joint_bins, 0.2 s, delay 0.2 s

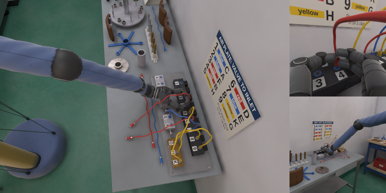R joints 14 74 -77 47 -12 -64 -105, 249 -1307 81, -16 -99 -3, -99 16 -2, 1, tips 0 -16 160, 15 4 160, -15 12 161. Torso joints 900. Base. Camera -252 -1130 1041, 46 7 -88, 13 -99 -1

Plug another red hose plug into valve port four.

128 127 128 127 127 130 128 0 128 130 126 128 126 126 128 125 126 128 128 128 128
